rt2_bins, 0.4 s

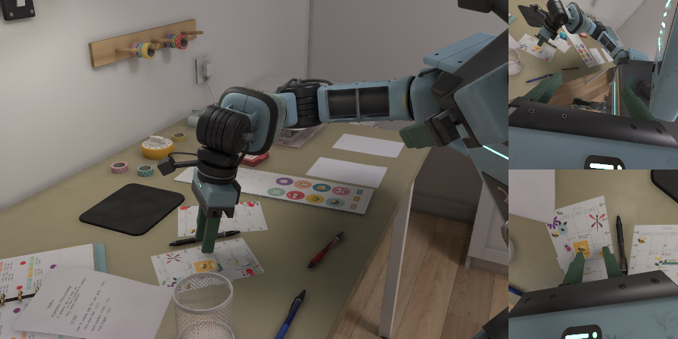R 581 -273 39, 20 1 -98, 5 -100 0, 34. L 388 92 380, -18 -87 -45, -91 -2 41, 110. Camera 718 470 527, -27 -87 -42, -95 30 0

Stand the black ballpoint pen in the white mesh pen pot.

0 120 97 129 129 84 124 175 128 128 128 128 128 128 0
